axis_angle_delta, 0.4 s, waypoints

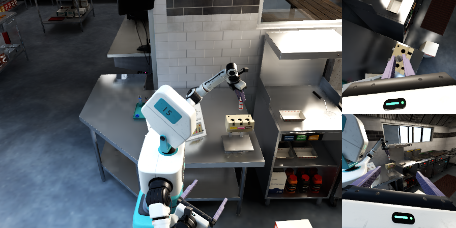R 274 -288 443, 43 90 -7, 87 -43 -23, 128. L 476 557 379, 33 24 -91, 60 -80 0, 24. Base. Camera 245 -1120 1397, -11 82 -56, 99 11 -4

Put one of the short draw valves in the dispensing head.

right position: 0.0 0.0 0.0
left position: 3.1 0.0 -3.5; rotation: 0.02 0.00 1.00 25.0; gripper: 0.0
